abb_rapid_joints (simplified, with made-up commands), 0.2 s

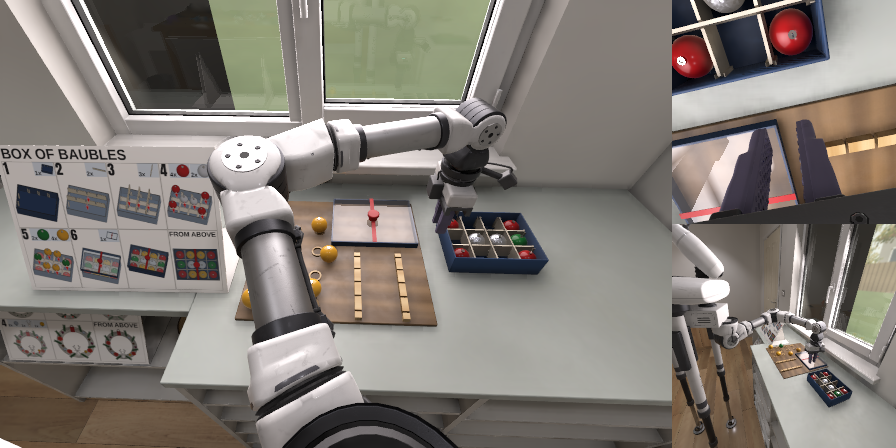R joints -43 102 87 100 78 91 18, 742 -66 109, 0 2 -100, -97 -24 0, 20. Torso joints 545. Base. Head 16 45. Camera 248 23 559, 68 19 -71, 28 -96 0
MoveAbsJ [-43.2,102.3,87.5,100.5,77.9,91.2,18.4], v10, fine, tool0;
g_MoveTo 20.1;
Set_torso [544.7];
Set_base [0.0,0.0,0.0];
Set_head [16.0,45.1];

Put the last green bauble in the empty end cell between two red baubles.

MoveAbsJ [-51.1,102.1,86.4,105.2,77.8,91.5,21.3], v300, fine, tool0;
Set_base [0.0,0.2,0.0];
